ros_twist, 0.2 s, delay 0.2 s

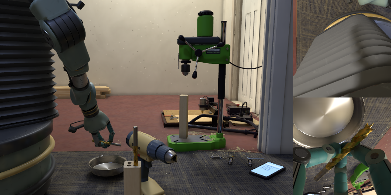R 445 -141 115, 44 8 -90, 79 44 43, 0, tips 0 -9 144, 5 1 146, -6 0 145. L 308 -56 517, 0 0 -100, 0 -100 0, 142, tips 0 82 147, 71 -41 147, -71 -41 147. Camera -153 -961 458, 70 70 -16, 70 -71 -1

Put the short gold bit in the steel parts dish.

right_twist: {linear: {x: 0.010, y: -0.004, z: -0.070}, angular: {x: -0.01, y: 0.02, z: 0.02}}
right_gripper: {position: 0.014}
right_thumb: {thumb_x: 0.000, thumb_y: 0.000, thumb_z: 0.000}
right_index: {index_x: 0.000, index_y: 0.000, index_z: 0.000}
right_middle: {middle_x: 0.000, middle_y: 0.000, middle_z: 0.000}
left_twist: {linear: {x: 0.000, y: 0.000, z: 0.000}, angular: {x: 0.00, y: 0.00, z: 0.00}}
left_gripper: {position: 0.142}
left_thumb: {thumb_x: 0.000, thumb_y: 0.000, thumb_z: 0.000}
left_index: {index_x: 0.000, index_y: 0.000, index_z: 0.000}
left_middle: {middle_x: 0.000, middle_y: 0.000, middle_z: 0.000}
